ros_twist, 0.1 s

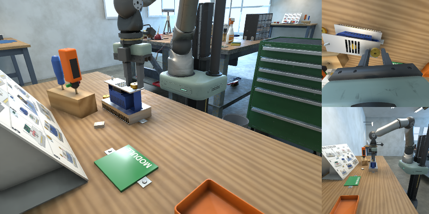R 531 248 126, 0 0 -100, -25 97 0, 35. Base. Camera 874 744 321, -61 -67 -42, -73 68 -2

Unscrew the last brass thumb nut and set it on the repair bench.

twist: {linear: {x: -0.001, y: -0.003, z: -0.006}, angular: {x: 0.01, y: 0.00, z: 2.14}}
gripper: {position: 0.000}
cmd_vel: {linear: {x: 0.000, y: 0.000}, angular: {z: 0.00}}
